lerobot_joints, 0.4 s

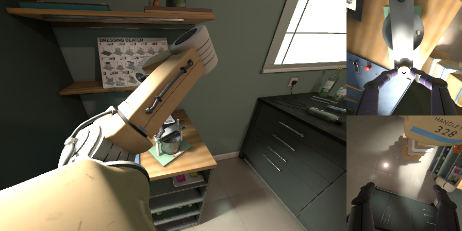R joints 170 19 -118 103 -84 71 68, 256 -203 425, 0 0 -100, 0 100 0, 126, tips 0 -74 146, 0 74 147. L joints 123 8 96 117 65 23 -115, 226 543 170, 0 0 -100, 22 -98 0, 25, tips 0 21 145, 0 -21 146. Torso joints 534. Base. Head 61 31. Camera 61 80 567, 42 75 -52, 87 -49 0
{"right_j1.pos": 169.7, "right_j2.pos": 18.7, "right_j3.pos": -118.4, "right_j4.pos": 103.2, "right_j5.pos": -84.2, "right_j6.pos": 71.3, "right_j7.pos": 67.7, "right_grip.pos": 100, "right_thumb_x.pos": 0.0, "right_thumb_y.pos": -74.4, "right_thumb_z.pos": 146.1, "right_index_x.pos": 0.0, "right_index_y.pos": 73.7, "right_index_z.pos": 146.7, "left_j1.pos": 123.0, "left_j2.pos": 7.6, "left_j3.pos": 96.1, "left_j4.pos": 117.1, "left_j5.pos": 65.4, "left_j6.pos": 23.1, "left_j7.pos": -115.4, "left_grip.pos": 20, "left_thumb_x.pos": 0.0, "left_thumb_y.pos": 20.6, "left_thumb_z.pos": 145.4, "left_index_x.pos": 0.0, "left_index_y.pos": -20.7, "left_index_z.pos": 146.1, "t1.pos": 533.7, "forward.pos": 0.0, "left.pos": 0.0, "turn_left.pos": 0.0, "pan.pos": 60.7, "tilt.pos": 31.1}

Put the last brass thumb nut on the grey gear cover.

{"right_j1.pos": 169.8, "right_j2.pos": 18.8, "right_j3.pos": -118.3, "right_j4.pos": 103.3, "right_j5.pos": -84.2, "right_j6.pos": 71.3, "right_j7.pos": 67.8, "right_grip.pos": 100, "right_thumb_x.pos": 0.0, "right_thumb_y.pos": -74.4, "right_thumb_z.pos": 146.1, "right_index_x.pos": 0.0, "right_index_y.pos": 73.6, "right_index_z.pos": 146.8, "left_j1.pos": 121.1, "left_j2.pos": 7.3, "left_j3.pos": 94.6, "left_j4.pos": 116.5, "left_j5.pos": 68.2, "left_j6.pos": 22.8, "left_j7.pos": -135.8, "left_grip.pos": 23, "left_thumb_x.pos": 0.0, "left_thumb_y.pos": 22.6, "left_thumb_z.pos": 145.4, "left_index_x.pos": 0.0, "left_index_y.pos": -22.7, "left_index_z.pos": 146.1, "t1.pos": 533.8, "forward.pos": 0.1, "left.pos": 0.0, "turn_left.pos": 0.0, "pan.pos": 60.8, "tilt.pos": 30.9}
